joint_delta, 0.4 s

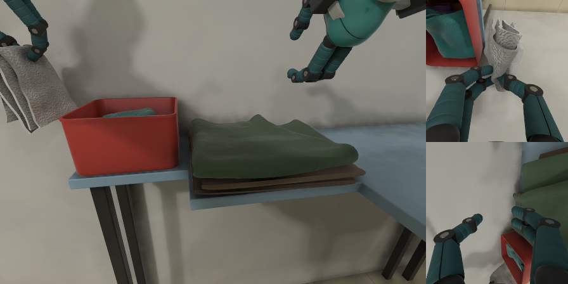R joints 75 76 -51 144 21 -86 -95, 532 -210 990, 90 -1 -43, -43 -1 -90, 50, tips 0 -34 145, 12 33 147, -12 33 147. L joints 127 76 -98 99 89 -65 -39, 618 255 993, 43 0 -90, 0 100 0, 2, tips 0 8 144, 12 -14 144, -12 -9 147. Torso joints 414. Base. Head -8 23. Camera 192 -14 980, 91 -14 -39, -15 -99 0

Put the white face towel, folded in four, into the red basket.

R500500500500500500500501t500500500i500500500m500500500 L479448496463499495506498t500475485i500514494m500526486 B500500500
